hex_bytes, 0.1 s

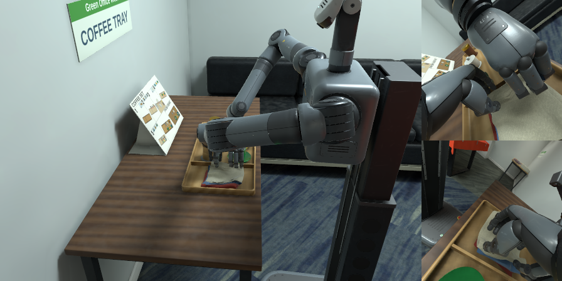R 109 803 1240, 5 100 0, -12 0 -99, 28, tips 17 24 124, 26 69 125, 6 69 125, -15 69 121. L 13 804 1251, 5 100 -2, -12 -1 -99, 28, tips 17 -24 124, 26 -69 124, 6 -69 125, -15 -69 121. Base. Camera 868, -1 49 87, 100 2 0

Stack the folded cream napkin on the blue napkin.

8007F4802800800800B458008008008008008008008008008008008008007F47FA800800800B56800800800800800800800800800800800800800800800
